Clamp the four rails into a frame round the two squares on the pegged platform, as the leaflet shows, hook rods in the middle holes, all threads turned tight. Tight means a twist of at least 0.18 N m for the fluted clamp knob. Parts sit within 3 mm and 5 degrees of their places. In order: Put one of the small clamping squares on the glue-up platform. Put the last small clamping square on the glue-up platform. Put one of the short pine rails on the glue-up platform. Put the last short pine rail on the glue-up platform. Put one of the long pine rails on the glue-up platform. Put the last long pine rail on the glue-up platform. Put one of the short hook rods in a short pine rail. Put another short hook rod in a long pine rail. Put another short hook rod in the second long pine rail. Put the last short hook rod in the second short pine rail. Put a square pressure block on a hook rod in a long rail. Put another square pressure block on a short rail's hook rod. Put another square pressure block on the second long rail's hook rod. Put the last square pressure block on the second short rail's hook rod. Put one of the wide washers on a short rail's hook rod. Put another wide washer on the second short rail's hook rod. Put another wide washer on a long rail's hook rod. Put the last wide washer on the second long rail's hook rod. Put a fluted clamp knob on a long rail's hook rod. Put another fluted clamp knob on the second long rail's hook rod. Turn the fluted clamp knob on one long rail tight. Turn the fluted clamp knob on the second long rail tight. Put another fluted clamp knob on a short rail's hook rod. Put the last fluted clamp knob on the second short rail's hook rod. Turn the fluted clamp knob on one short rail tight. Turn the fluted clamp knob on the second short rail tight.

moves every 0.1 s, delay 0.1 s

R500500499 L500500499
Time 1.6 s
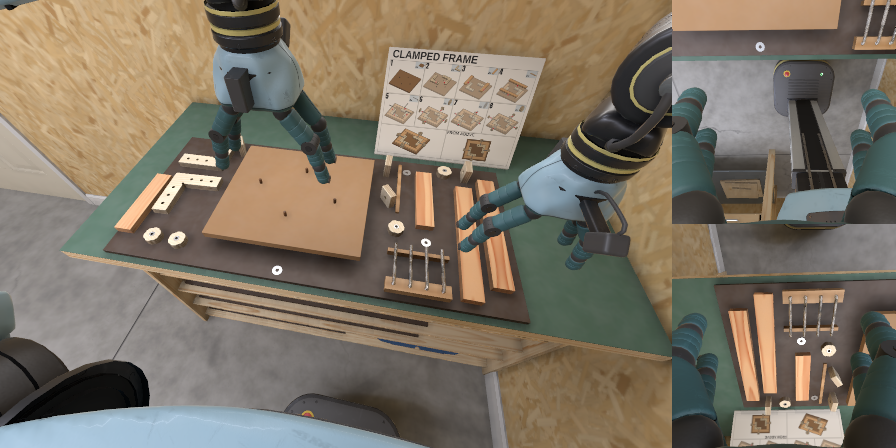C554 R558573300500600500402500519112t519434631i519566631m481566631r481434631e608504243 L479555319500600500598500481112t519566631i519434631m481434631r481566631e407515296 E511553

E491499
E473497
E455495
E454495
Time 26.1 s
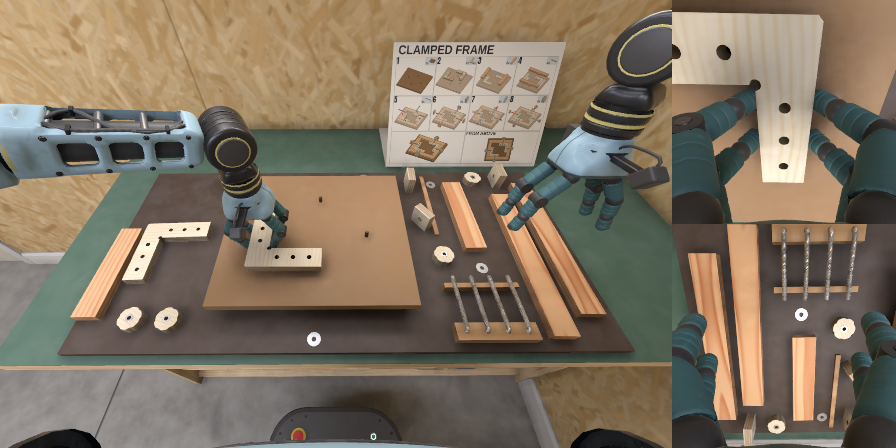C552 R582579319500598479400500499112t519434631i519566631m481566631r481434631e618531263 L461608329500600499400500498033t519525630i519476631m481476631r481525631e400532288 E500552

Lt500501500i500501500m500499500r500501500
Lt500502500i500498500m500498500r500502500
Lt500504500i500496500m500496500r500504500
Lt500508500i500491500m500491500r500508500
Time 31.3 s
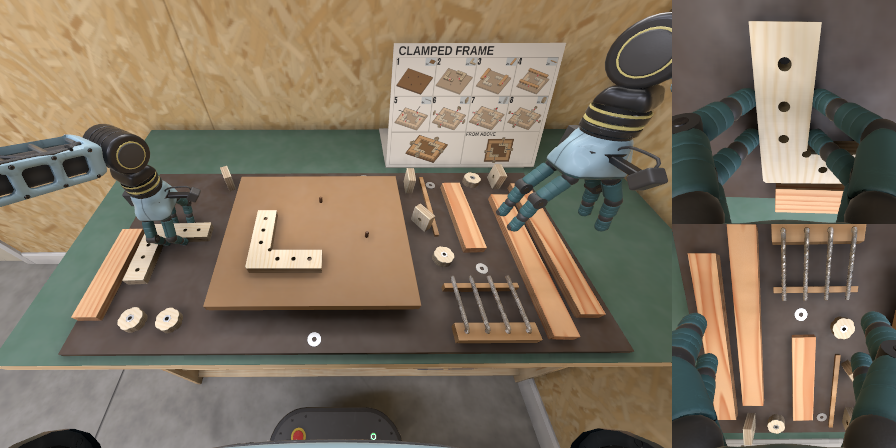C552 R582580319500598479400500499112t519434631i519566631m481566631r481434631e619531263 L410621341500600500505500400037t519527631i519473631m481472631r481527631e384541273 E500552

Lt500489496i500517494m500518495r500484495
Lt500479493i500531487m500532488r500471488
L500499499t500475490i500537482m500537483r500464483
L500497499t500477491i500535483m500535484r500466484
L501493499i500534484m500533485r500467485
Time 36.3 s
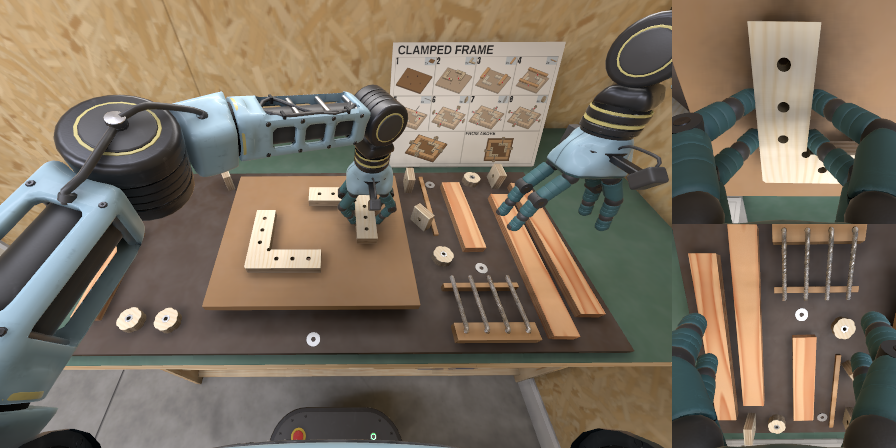C552 R582580319500598479400500499112t519434631i519566631m481566631r481434631e618531263 L513608344500600502400500498033t519524630i519475631m481475631r481524630e449540302 E500552

L499504499t500490498i500518495m500517495r500483495
Lt500499500i500501500m500501500r500501500
Lt500502500i500498500m500498500r500502500
Lt500504500i500496500m500496500r500504500
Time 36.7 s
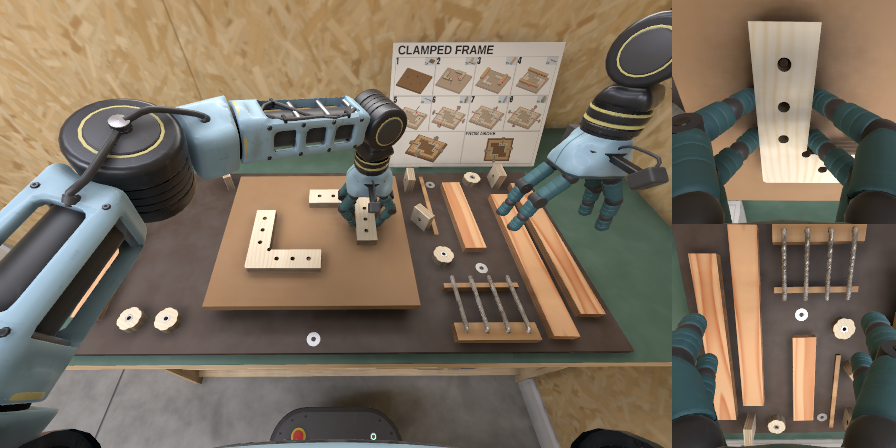C552 R582580319500598479400500499112t519434631i519566631m481566631r481434631e618531263 L513609344500600502400500498036t519526631i519474631m481474631r481526631e449541302 E500552

Lt500508500i500492500m500492500r500508500
Lt500509500i500491500m500491500r500508500
Lt500506500i500494500m500494500
hold
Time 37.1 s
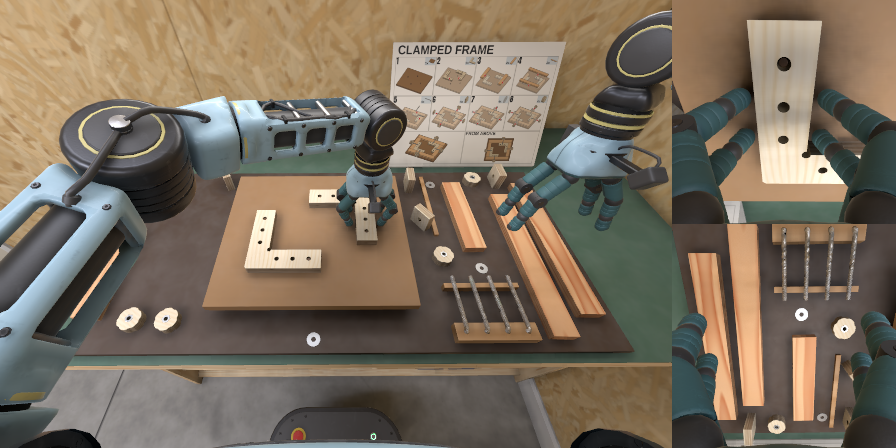C552 R582580319500598479400500499112t519434631i519566631m481566631r481434631e618531263 L513609344500600502400500498052t519534631i519466631m481466631r481533631e449541302 E500552

hold
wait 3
R498501500t500512500i500488500m500488500r500512500 L499497498
R498503501501500500500 L498494498
R496507504502500500500t500511500i500489500m500489500r500511500 L498486499
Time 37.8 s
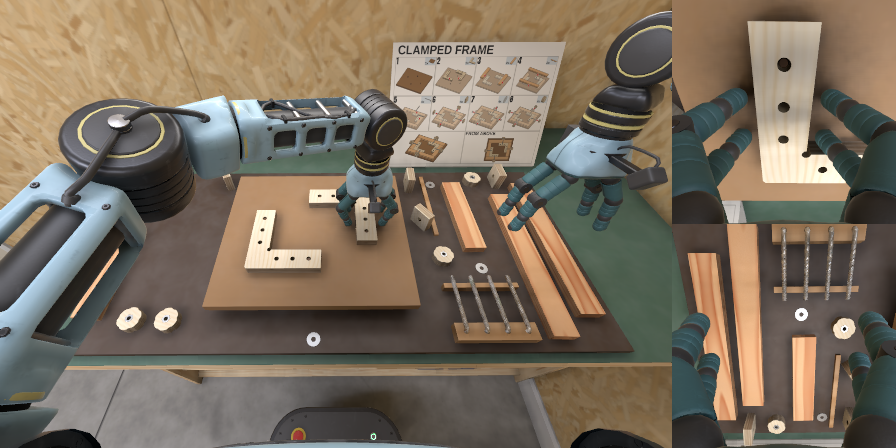C552 R582580319500598479400500499105t519440632i519561632m481561632r481439632e618531263 L513609344500600502400500498054t519535631i519465631m481465631r481535631e449541302 E500552

R495511507503500500500t500510499i500490499m500490499r500510499 L496479499e499488499
R494515509504500500500t500511500i500489500m500489500r500511500 L489472497
R493518511504500500500t500511500i500489500m500489500r500511500 L478469496
R492518512504499500500t500512500i500489500m500489500r500512500 L462472493
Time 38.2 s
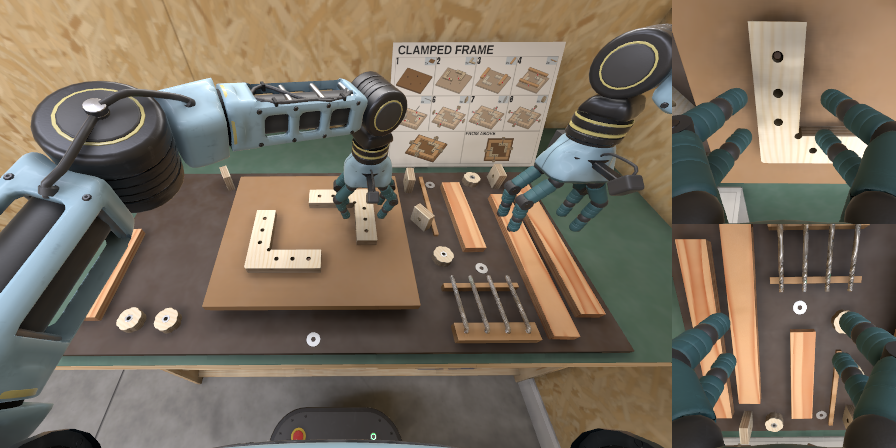C552 R581584322500598482400500499078t519454631i519548631m481548631r481452631e617532264 L511602343500600502400500498054t519535631i519465631m481465631r481535631e447537301 E500552

R492519512505499500500t500505500i500490500m500490500r500510500 L448477492
R492519512505499500500t500505500i500496500m500496500r500504500 L438482490499500500500e441486492
R492519512505500500500t500501500 L432484489e439487487
R493519512505500500500t500507499i500492499m500492499r500508499 L430486488e439490482
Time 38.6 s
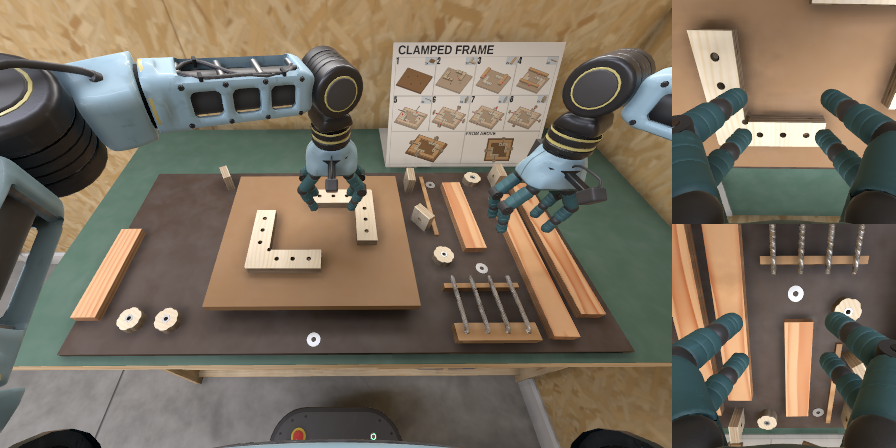C552 R578592327500599487400500498061t519462631i519539631m481539631r481462631e617533267 L493594341501600502400501498054t519535631i519465631m481465631r481535631e431531300 E500552

R493519512505500500500t500501500i500499500m500499500r500501500 L429487488e441494478
R493519512505500500500t500507499i500490499m500490499r500510499 L428488489e444497474
R492519512505499500500t500498500i500501500m500501500r500498500 L428488489e447500471
R492518512505499500500r500498500 L428488489e450501467
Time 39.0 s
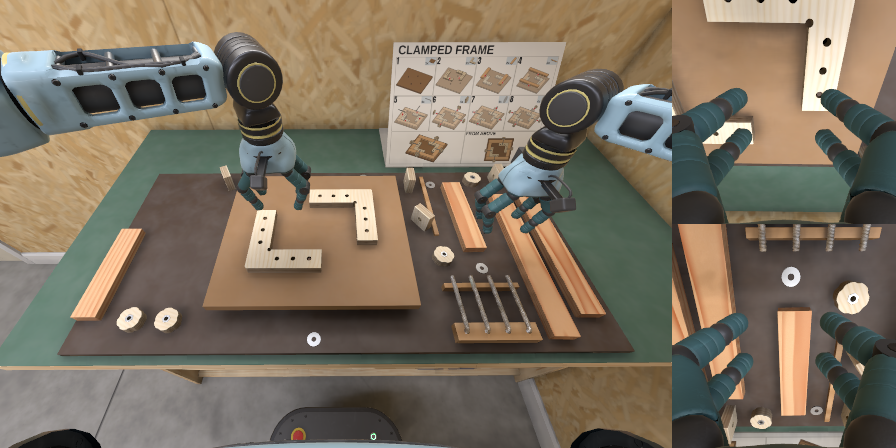C552 R576599332500600492400500498050t519467631i519533631m481533631r481467631e615534270 L469589337501600502400501499054t519535631i519465631m481465631r481535631e409528292 E500552

R493518512505500500500i500504500m500504500 L428487488
R493517511504500500500 L429488488
R494515509504500500500 L429488488
R496511506 L429488489498501501500
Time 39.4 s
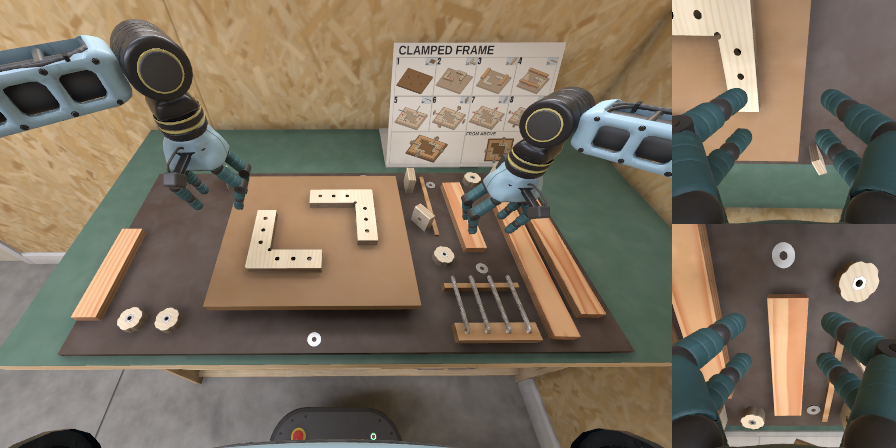C552 R574605336500600497400500497056t519464631i519536631m481536631r481464631e614535273 L447585334501600502400501498054t519535631i519465631m481465631r481535631e391529279 E500552

R497507504502500500500 L430488489
R499504502 L436489490e478508467
R500501500501500500500 L445490490
L459492493
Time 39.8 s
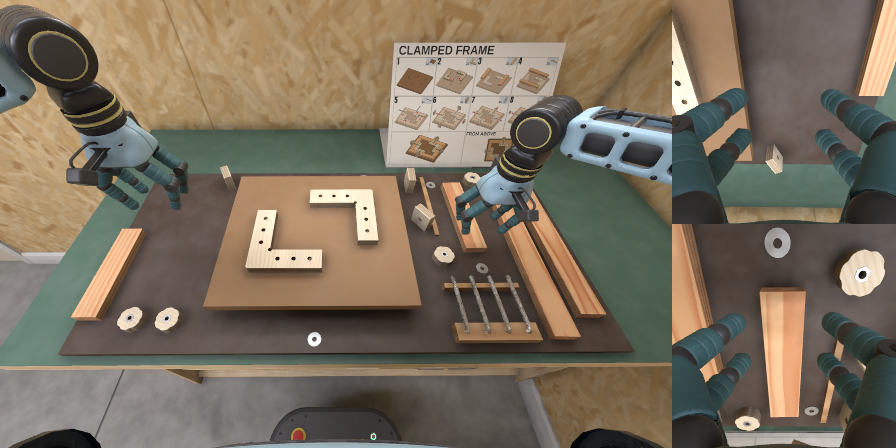C552 R573608338500600499400500497056t519464631i519536631m481536631r481464631e613536275 L421580330501600501400501499054t519535631i519465631m481465631r481535631e381534266 E500552

L473495495
R500500499 L486497497
hold
hold
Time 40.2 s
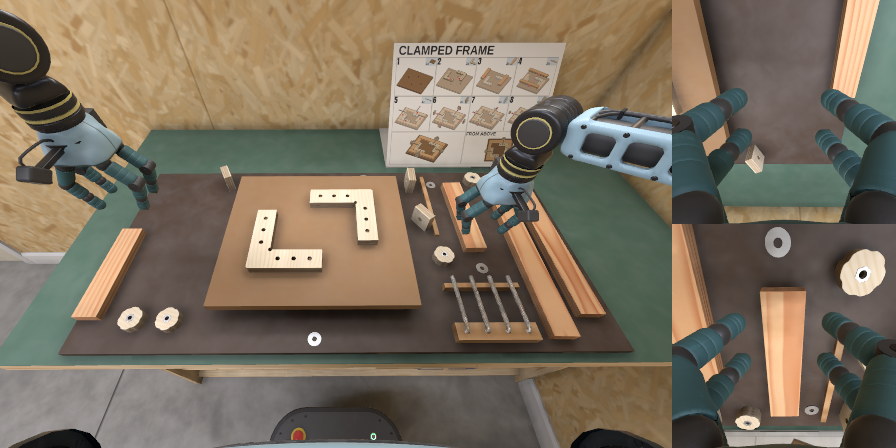C552 R573608338500600500400500497056t519464631i519536631m481536631r481464631e613536275 L412579328501600500400501499054t519535631i519465631m481465631r481535631e378535260 E500552

hold
L500500499
hold
L501500499
R501499498
hold
L501500499
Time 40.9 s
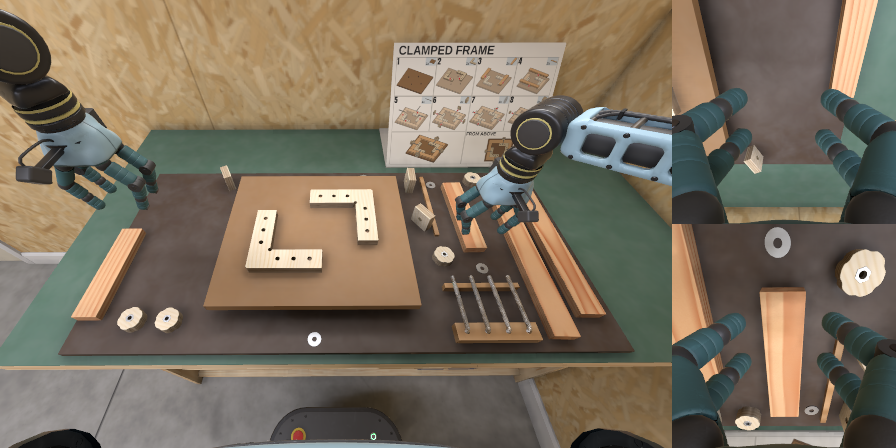C552 R573608338500600500400500497056t519464631i519536631m481536631r481464631e613536275 L411579328500600500400500499054t519535631i519465631m481465631r481535631e378535260 E500552

hold
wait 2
R500503499 L500499499
R500508498
R500518498e498501503
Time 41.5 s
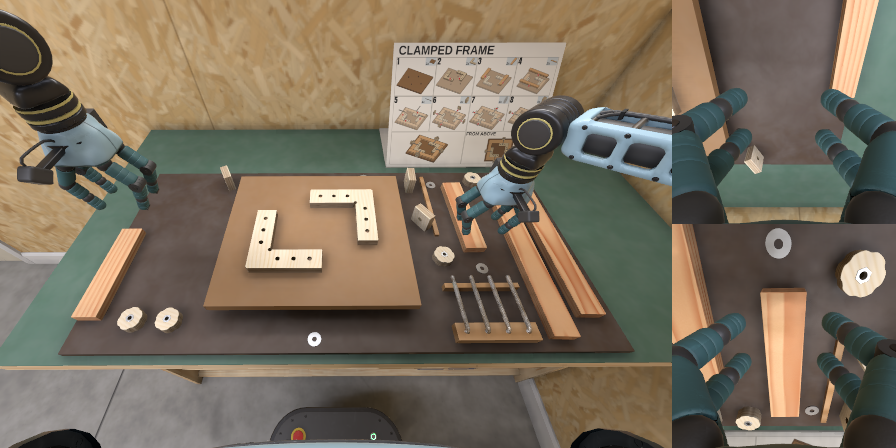C552 R573608338500600500400500497056t519464631i519536631m481536631r481464631e613536275 L412579328500600500400500499054t519535631i519465631m481465631r481535631e378535260 E500552

R501525498
R501526499
R501524499
R500518499
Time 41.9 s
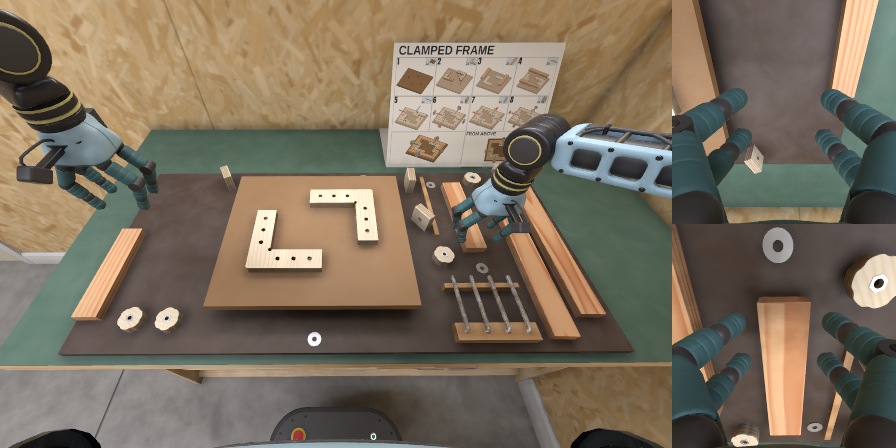C552 R573616338500600500400500497056t519464631i519536631m481536631r481464631e612537276 L412579328500600500400500499054t519535631i519465631m481465631r481535631e378535260 E500552

R500511498
hold
hold
hold
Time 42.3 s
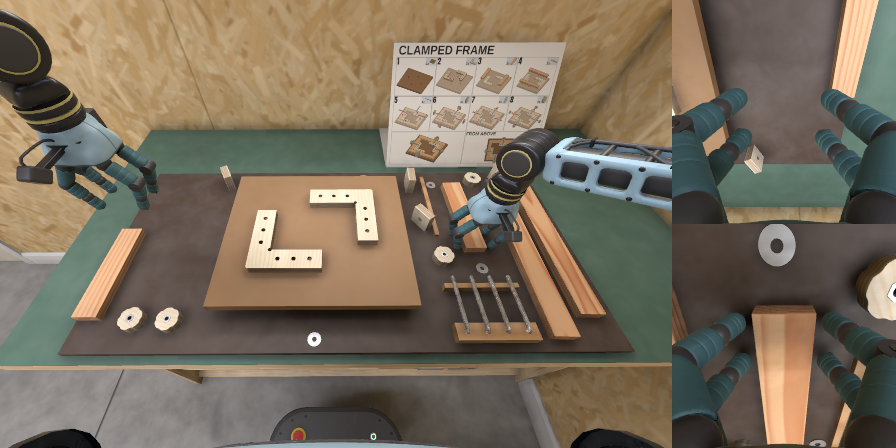C552 R573621337500600500400500497056t519464631i519536631m481536631r481464631e612539277 L412579328500600500400500499054t519535631i519465631m481465631r481535631e378535260 E500552

Rt500506500i500494500m500494500r500506500
Rt500503500i500496500m500496500r500504500
Rt500512498i500482497m500482497r500518497
Rt500505500i500495500m500495500r500505500
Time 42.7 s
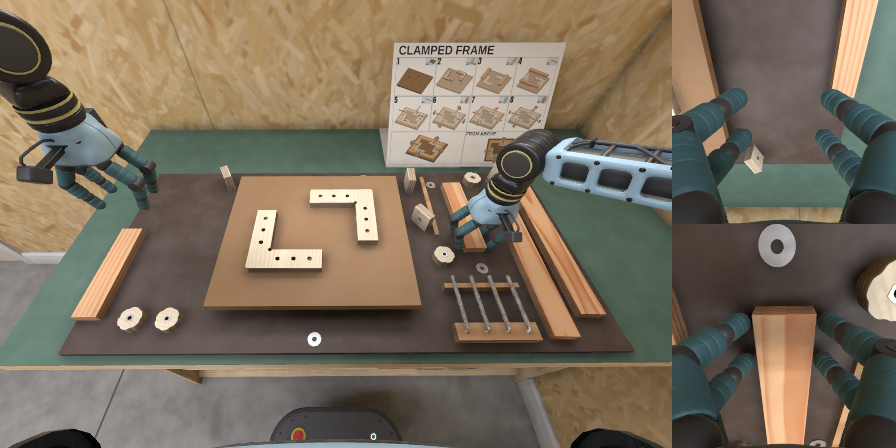C552 R573621337500600500400500497049t519467631i519533631m481533631r481467631e612539277 L412579328500600500400500499054t519535631i519465631m481465631r481535631e378535260 E500552

Rt500504500i500496500m500496500r500505500
Rt500507499i500489498m500489498r500512498
Rt500517496i500473491m500472491r500528491
Rt500526491i500460482m500460482r500540482
Rt500525491
R500497499t500523491i500464483m500463483r500537483
R499494499t500521493i500466485m500465485r500535485
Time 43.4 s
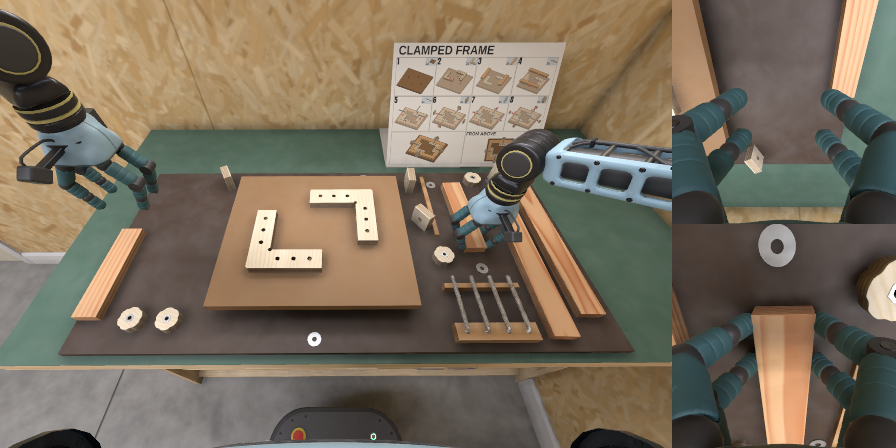C552 R573621337500600500400500497038t519473630i519527631m481527631r481473631e612539277 L412579328500600500400500499054t519535631i519465631m481465631r481535631e378535260 E500552

R495485497t500520493i500467486m500467486r500533486
R489476495t500520494i500467487
R477466490i500468487
R464462485
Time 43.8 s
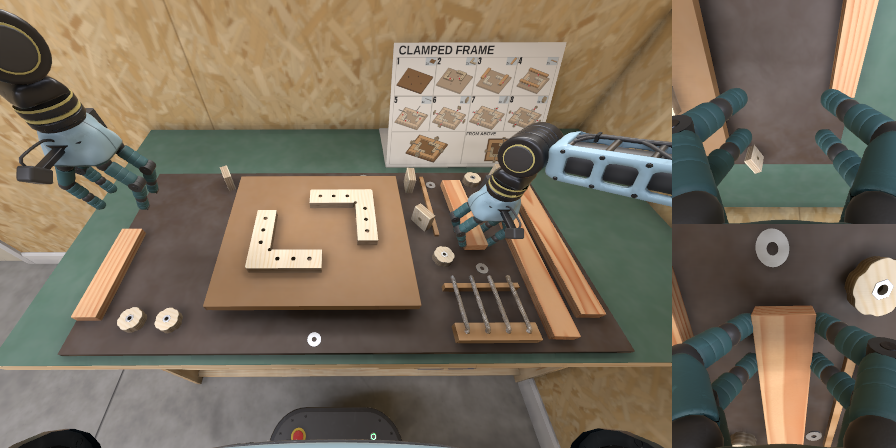C552 R571617337500600500400500497039t519473630i519527631m481527631r481473631e612538276 L412579328500600500400500499054t519535631i519465631m481465631r481535631e377535260 E500552

R450463479e489480508
R440468476
R434476473
R433485473500501501500
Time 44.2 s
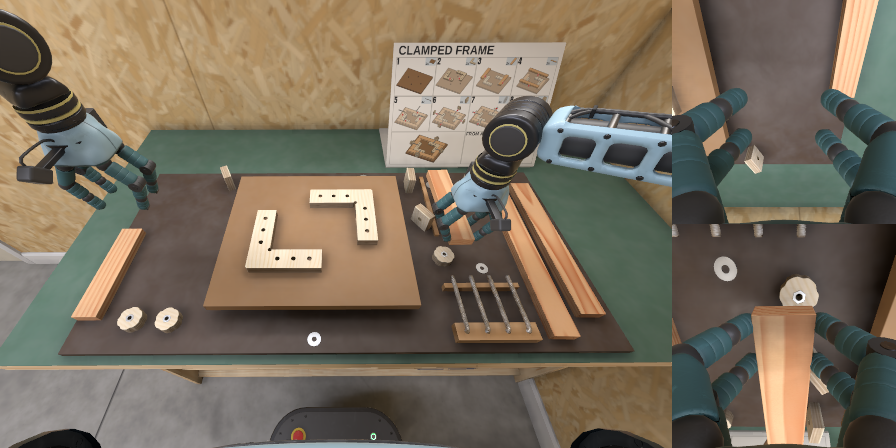C552 R556604331500600500400500497039t519473630i519527631m481527631r481473631e609532278 L412579328500600500400500499054t519535631i519465631m481465631r481535631e377535260 E500552

R436495473e468487525
R443501476
R457504481
R471505487
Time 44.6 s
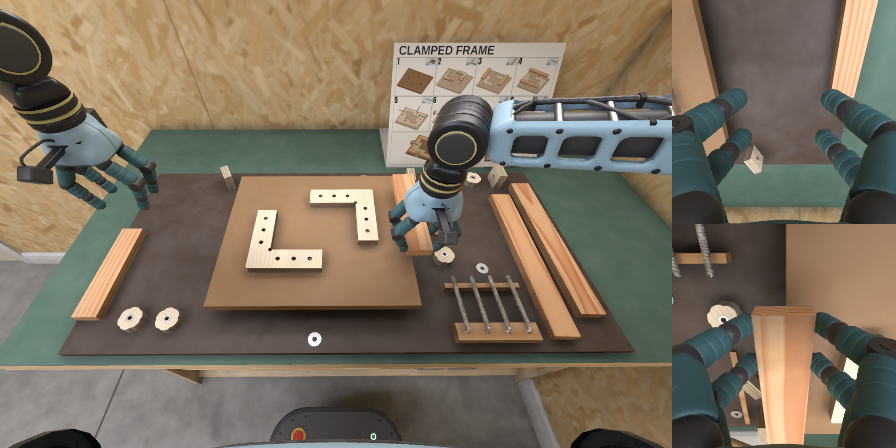C552 R534601322501600500400501498039t519473630i519527631m481527631r481473631e599527286 L412579328500600500400500499054t519535631i519465631m481465631r481535631e378535260 E500552

R486504493
R495501497
hold
hold
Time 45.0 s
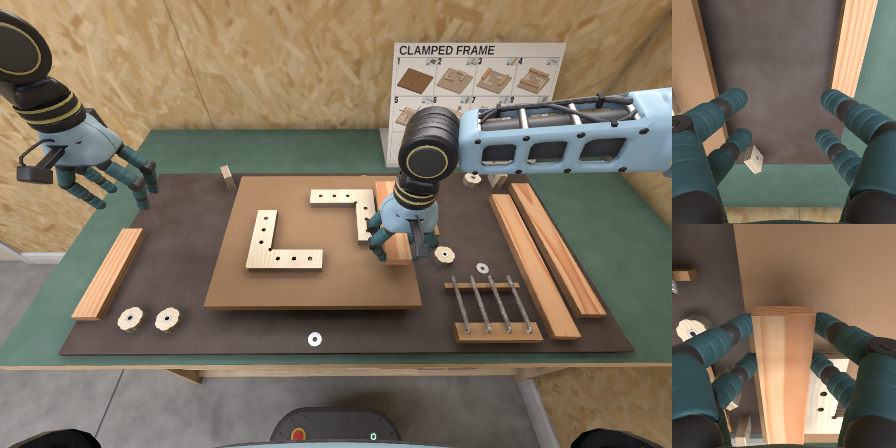C552 R526602319500600500400500498039t519473630i519527631m481527631r481473631e594527290 L412579328500600500400500499054t519535631i519465631m481465631r481535631e378535260 E500552

hold
R500502499
R500505499500501500500
R500510500
R500513500
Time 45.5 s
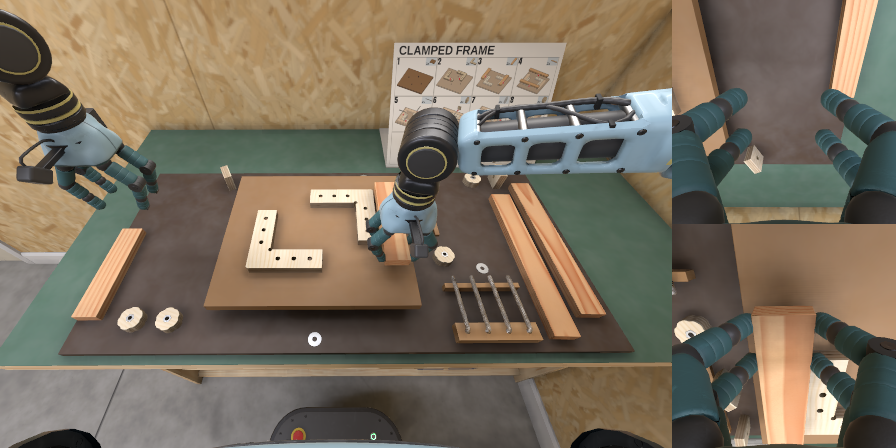C552 R526603319500600500400500499039t519473630i519527631m481527631r481473631e594527290 L412579328500600500400500499054t519535631i519465631m481465631r481535631e378535260 E500552

R500513499
R500510499501500500500
R500507499
R499504499
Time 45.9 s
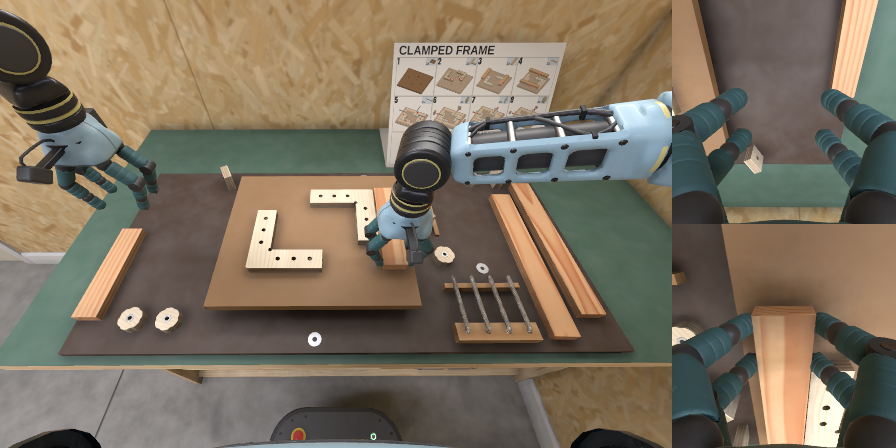C552 R526607319500600500400500499039t519473630i519527631m481527631r481473631e593529291 L412579328500600500400500499054t519535631i519465631m481465631r481535631e378535260 E500552

R499503499
hold
hold
hold
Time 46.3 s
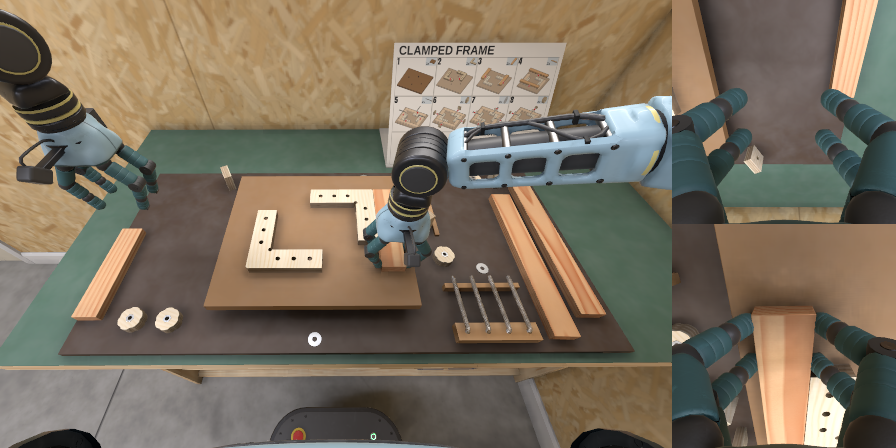C552 R525609319500600500400500499039t519473630i519527631m481527631r481473631e593530292 L412579328500600500400500499054t519535631i519465631m481465631r481535631e378535260 E500552

R501500499t500514496i500475491m500475491r500525491
Rt500505499i500491498m500491498r500509498
Rt500499500i500501500m500501500r500499500
Rt500497500i500503500m500503500r500497500
Rt500495500i500505500m500505500r500495500
Rt500492500i500508500m500508500r500492500
Rt500494501
